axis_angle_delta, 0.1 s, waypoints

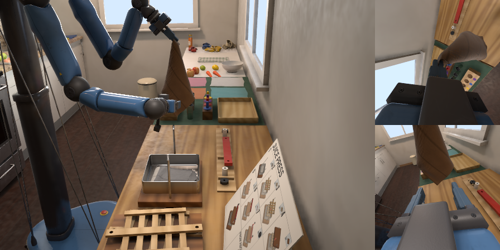R 532 -120 228, 17 95 -26, 98 -17 0, 70. L 551 97 462, 67 0 -75, -75 0 -67, 2. Base. Camera 652 -1465 709, -3 92 -40, 100 2 -3

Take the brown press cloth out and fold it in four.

left position: 0.0 0.0 -0.1; rotation: 0.04 -0.96 -0.28 0.1; gripper: 0.0
base: 0.0 0.0 0.0
